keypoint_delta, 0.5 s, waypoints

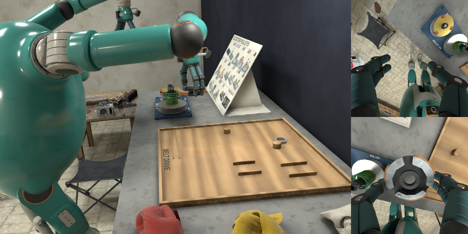R 37 303 1138, 1 100 1, 40 1 -92, 95, tips 0 -58 146, 12 54 147, -12 53 147. L -224 157 1465, -2 100 0, 67 1 -75, 79, tips 0 49 146, 12 -48 147, -12 -48 147. Base. Camera 441, -2 34 94, 100 7 0

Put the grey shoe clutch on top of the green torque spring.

R438478603505501485494501513t500538497i500471498m500469498 L499500500504500496498500503t500500500i500500500m500500500 B500500500
